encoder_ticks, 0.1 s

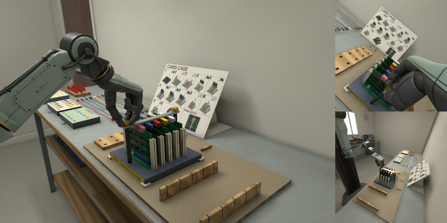R joints -8 -7 131 6 -85 -6, 486 104 184, 2 4 -100, 96 28 3, 12, tips 21 41 147, 31 73 149, 8 72 149, -13 50 69. Torso joints 785. Base. Camera 236 -585 447, 48 82 -32, 86 -51 -4
1954,1965,3539,2121,1077,1984,12,21,41,147,31,73,149,8,72,149,-13,50,69,785,0,0,2048

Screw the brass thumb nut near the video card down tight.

1869,1958,3545,1953,1074,2206,0,23,74,132,28,54,142,7,55,141,-13,50,68,785,0,0,2048
